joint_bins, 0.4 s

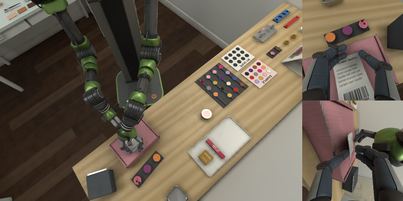R joints -11 0 106 11 -78 -22, 609 -43 113, 78 53 -34, 28 19 94, 13, tips 0 -16 145, 12 14 146, -12 14 147. L joints -20 22 81 24 -56 101, 710 -4 98, 59 10 -80, 17 -99 0, 28, tips 0 23 145, 12 -22 146, -12 -22 146. Torso joints 609. Base. Camera 821 146 941, -40 -3 -92, 15 98 -10

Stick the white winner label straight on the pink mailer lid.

128 127 129 128 128 128 26 128 128 129 128 128 128 128 128 128 128 128 128 128 128 128 65 128 128 128 128 128 128 128 128 128 128 128 128 128
